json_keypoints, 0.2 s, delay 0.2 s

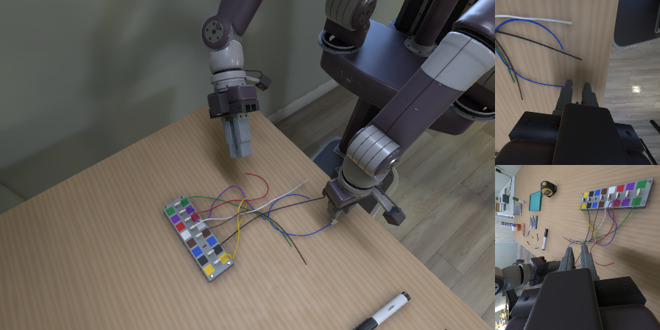R 571 -118 949, 45 61 -66, 21 -79 -58, 16. L 483 93 831, -1 0 -100, -91 41 1, 22. Camera 811 126 1423, -40 -37 -84, -67 74 -1
{"right": {"points": [516.7, -191.1, 1027.9, 567.1, -104.4, 959.7, 574.6, -132.6, 938.8]}, "left": {"points": [484.3, 93.0, 950.6, 463.8, 102.0, 830.8, 502.0, 84.8, 830.3]}}

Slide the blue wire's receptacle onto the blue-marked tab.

{"right": {"points": [516.7, -191.3, 1027.9, 567.1, -104.6, 959.7, 574.6, -132.8, 938.7]}, "left": {"points": [491.6, 90.6, 943.8, 471.7, 98.8, 823.9, 510.2, 82.0, 823.7]}}
